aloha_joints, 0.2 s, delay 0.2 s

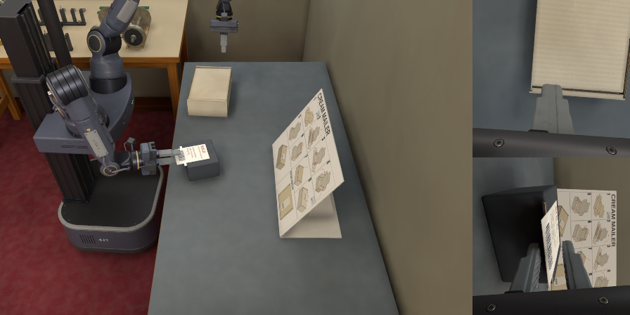R joints 47 33 -7 127 -75 -73 -88, 444 -344 860, 93 34 -14, 13 5 99, 23. L joints -22 42 -44 66 26 81 -108, 565 209 956, -1 -31 -95, -100 1 0, 0. Torso joints 429. Base. Camera 708 -1362 1873, -4 71 -70, 100 6 0
[-0.390, 0.738, -0.768, 1.157, 0.455, 1.418, -1.881, 0.00, 0.820, 0.576, -0.130, 2.209, -1.306, -1.276, -1.532, 0.21, 0.429, 0.000, 0.000, 0.000]

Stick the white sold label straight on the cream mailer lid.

[-0.392, 0.738, -0.769, 1.157, 0.453, 1.417, -1.880, 0.00, 0.821, 0.578, -0.131, 2.211, -1.307, -1.277, -1.535, 0.03, 0.429, 0.000, 0.000, 0.000]
